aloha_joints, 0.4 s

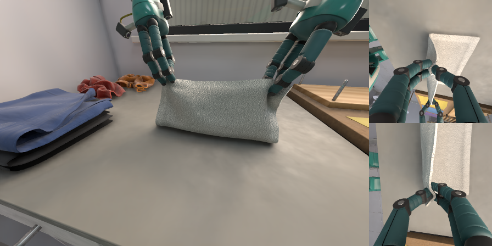R joints 132 59 -118 102 136 -53 44, 463 -87 914, -17 32 -93, 99 4 -16, 0, tips 0 -5 145, 12 4 147, -12 4 148. L joints 91 64 -59 102 -72 86 57, 461 131 923, -20 -31 -93, 98 -5 -19, 0, tips 0 8 145, 12 -5 146, -12 -7 147. Torso joints 423. Base. Head 14 32. Camera 189 22 978, 83 21 -52, 25 -97 0
[1.588, 1.115, -1.033, 1.778, -1.252, 1.496, 0.992, 0.00, 0.000, 0.008, 0.145, 0.012, -0.005, 0.146, -0.012, -0.007, 0.147, 2.311, 1.024, -2.052, 1.776, 2.375, -0.922, 0.762, 0.00, 0.000, -0.005, 0.145, 0.012, 0.004, 0.147, -0.012, 0.004, 0.148, 0.423, 0.000, 0.000, 0.000, 0.250, 0.550]

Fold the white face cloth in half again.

[1.618, 0.955, -1.090, 1.450, -1.206, 1.633, 0.841, 0.00, 0.000, -0.023, 0.124, 0.012, 0.019, 0.132, -0.012, 0.019, 0.132, 2.167, 0.881, -1.979, 1.447, 2.489, -1.175, 0.622, 0.00, 0.000, 0.026, 0.123, 0.012, -0.021, 0.132, -0.012, -0.025, 0.131, 0.423, 0.000, 0.000, 0.000, 0.252, 0.549]
